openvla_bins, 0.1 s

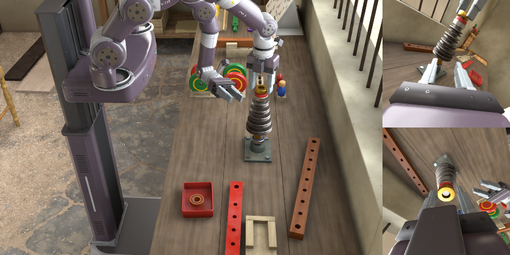R 238 -137 1451, 5 80 60, -85 -28 44, 52. L 167 -112 1636, 50 55 -67, -83 9 -55, 42. Base. Camera 1869, -5 -79 -61

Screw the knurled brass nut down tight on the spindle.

128 128 128 126 94 102 142 128 128 128 128 128 128 115 128 128 128
